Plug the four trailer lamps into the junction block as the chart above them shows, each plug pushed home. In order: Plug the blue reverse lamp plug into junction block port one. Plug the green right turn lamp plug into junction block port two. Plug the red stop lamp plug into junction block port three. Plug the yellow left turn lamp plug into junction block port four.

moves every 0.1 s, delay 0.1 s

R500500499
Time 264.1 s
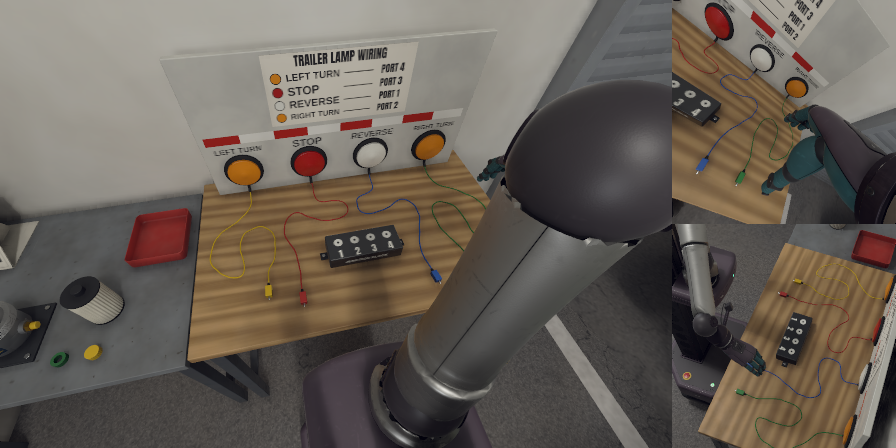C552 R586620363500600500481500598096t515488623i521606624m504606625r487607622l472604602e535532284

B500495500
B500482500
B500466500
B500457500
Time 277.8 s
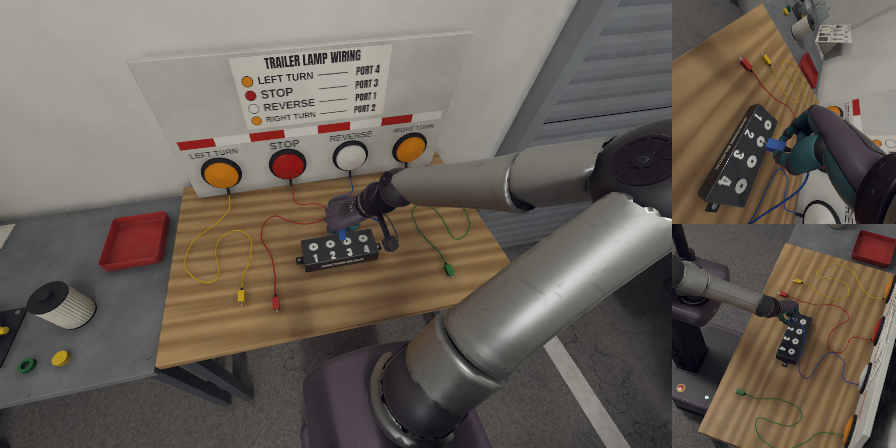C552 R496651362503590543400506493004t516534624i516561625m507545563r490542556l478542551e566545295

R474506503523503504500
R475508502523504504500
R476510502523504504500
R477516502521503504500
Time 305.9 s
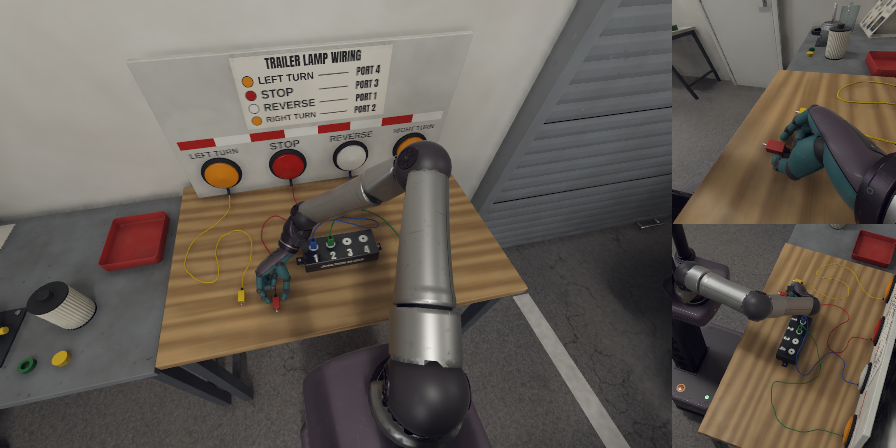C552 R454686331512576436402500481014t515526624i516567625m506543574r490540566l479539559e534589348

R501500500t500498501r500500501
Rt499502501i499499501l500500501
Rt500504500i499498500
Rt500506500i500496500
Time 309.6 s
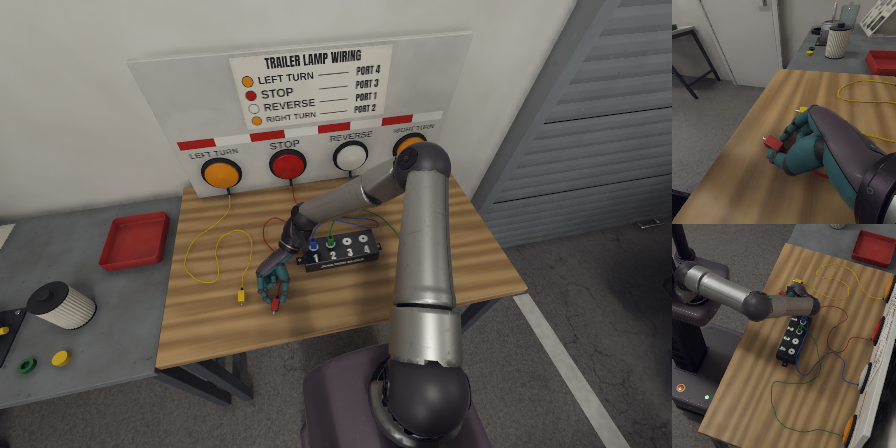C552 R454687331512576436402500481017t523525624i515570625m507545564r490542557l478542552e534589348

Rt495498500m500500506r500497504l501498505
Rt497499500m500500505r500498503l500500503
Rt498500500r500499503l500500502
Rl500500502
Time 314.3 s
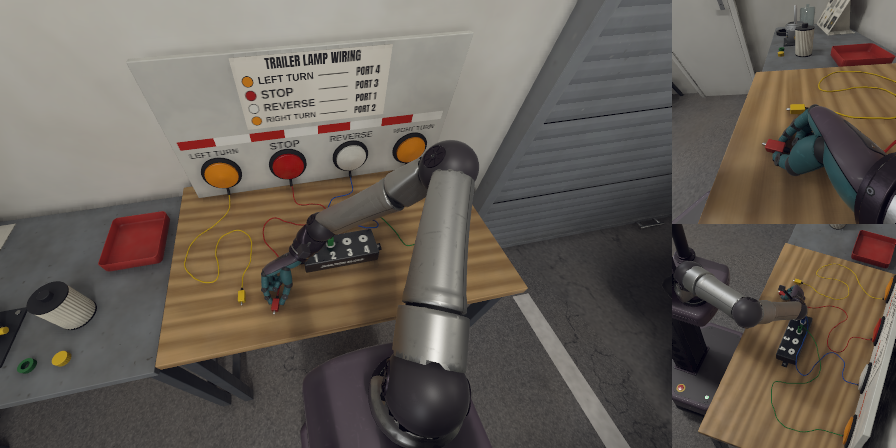C552 R454687330494577436400500509006t515531624i516560625m507544573r490540565l479539559e544587346

Ri504477490m500500497r500500497
Ri505476490m500500497r500500497l501500497
Rm500500497r500500497
Rm500500497r500500497l500500498
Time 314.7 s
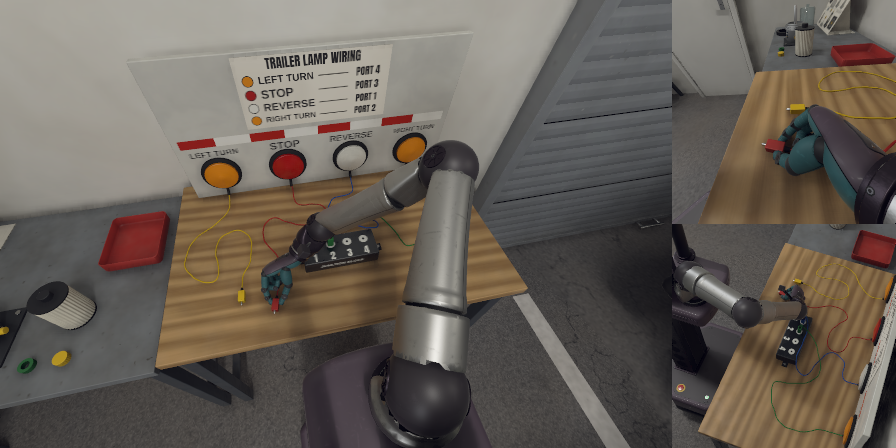C552 R454687330494577436400500509004t515533624i515560625m507544570r490540562l479540556e544587346

Rm500500497r500500497l500500498
hold
R501498500m500500497r500501498l500501498
R501491500
R502482500m500500497r499501498l500501498
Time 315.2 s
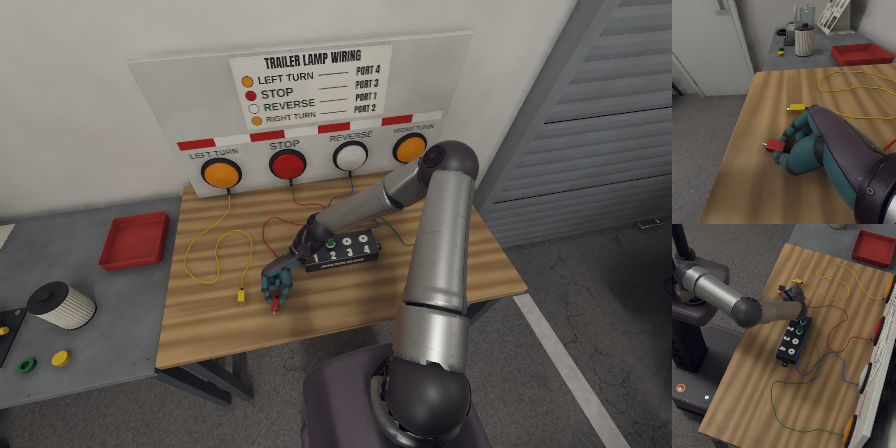C552 R454687330494577436400500509004t515533624i515560625m507544565r491540558l479540553e544586345

R504469502501501500500
R507457504502500500500
R513447509508499501500m500501499r500502499l500501499
R518442513514498501500
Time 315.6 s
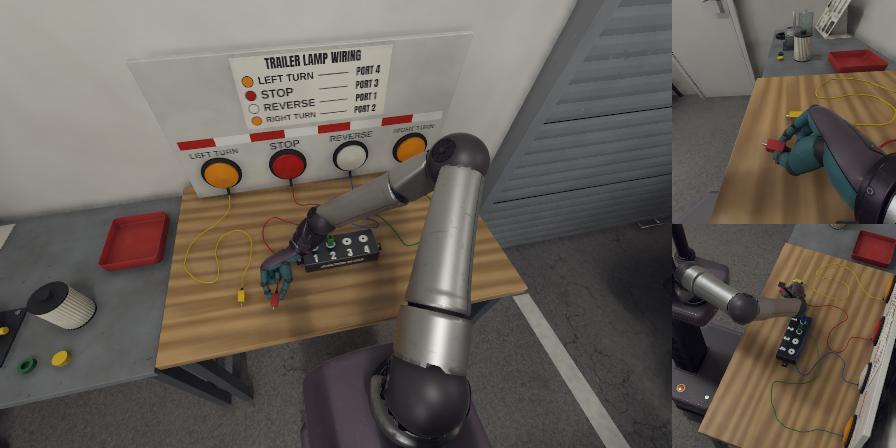C552 R455676331494578437400500510004t515533624i515560625m507544563r490541557l478541551e547575340

R523445517519498501500
R526450519522497501500
R527459520523497501500
R528465520523497501500
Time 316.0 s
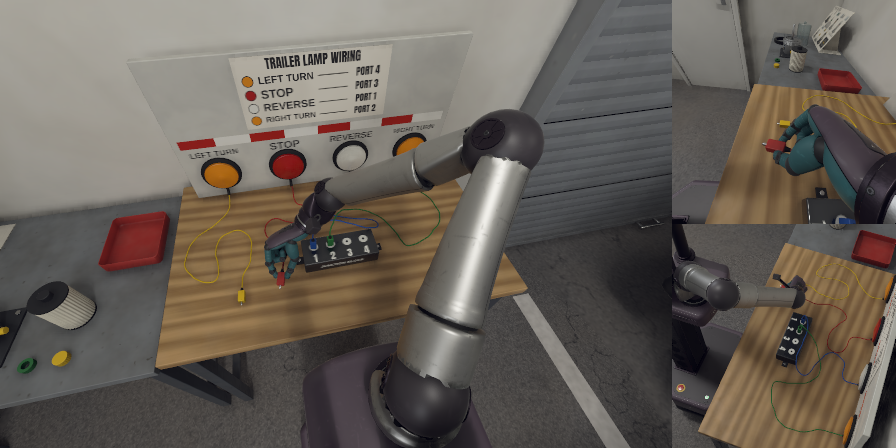C552 R463658338494590456400497507005t515533624i515560625m507545563r490542556l478542551e554558324

R528472520523497501500
R528476520523497501500
R527480519523497501500
R526484519524497501500
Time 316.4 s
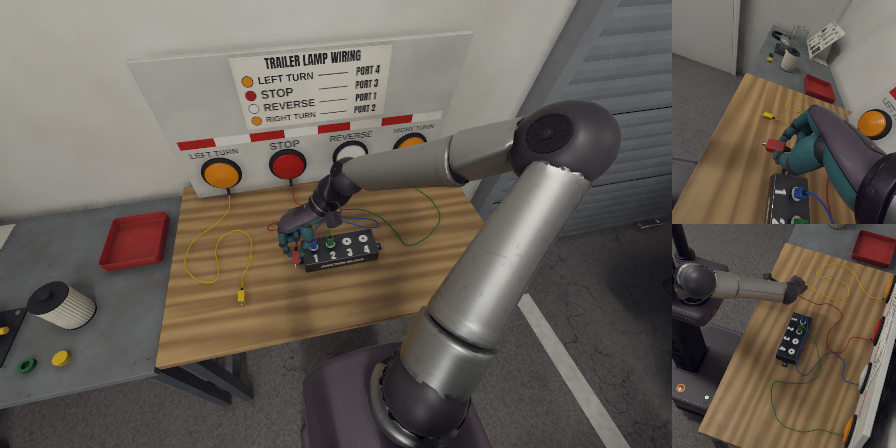C552 R472648346495598483400495502005t515533624i515560625m507545563r490542556l478542551e559549310

R526488518524497501500
R526491518524497501500
R525494517523498501500
R525496516523498500500
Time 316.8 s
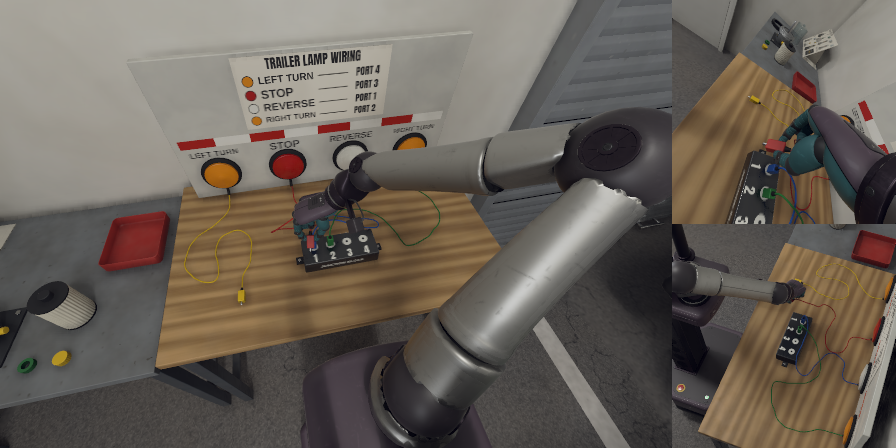C552 R481644354494599511400494497005t515533624i515560625m507545563r490542556l478542551e566547300

R524499515524498501500
R523502515524497501500
R522505514524497501500
R522507514524497501500
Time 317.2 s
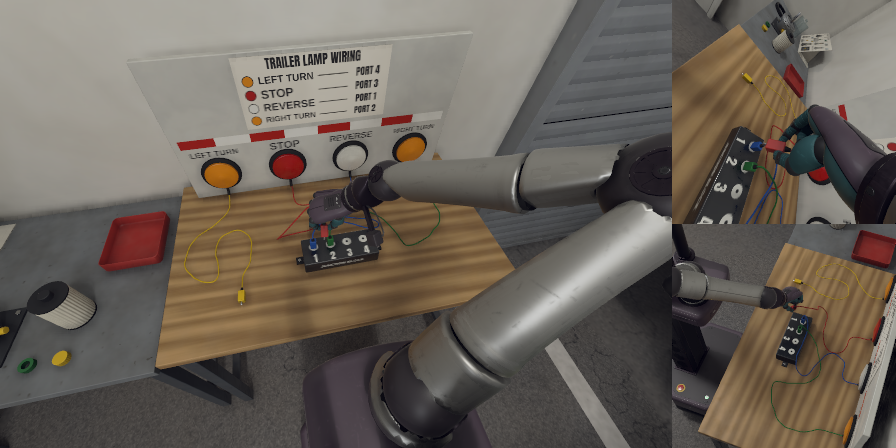C552 R489644361492592538400495493005t515533624i516560625m507545563r490542556l478542551e575550294

R521510512524497501500
R520513512524497501500
R519517511524497501500
R519521510523498501500
